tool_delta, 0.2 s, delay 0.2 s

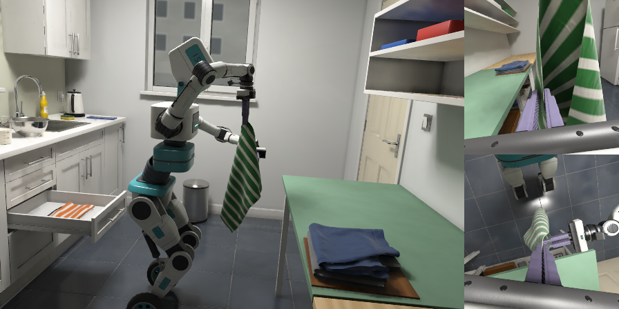R 81 217 1871, 5 100 5, 44 -7 90, 2. L 149 423 1877, 0 17 -99, -100 0 0, 13. Base. Camera 1353, 1 20 98, 100 -7 0

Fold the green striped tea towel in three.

R500500500500500500499 L472494501500500500500 B500500500
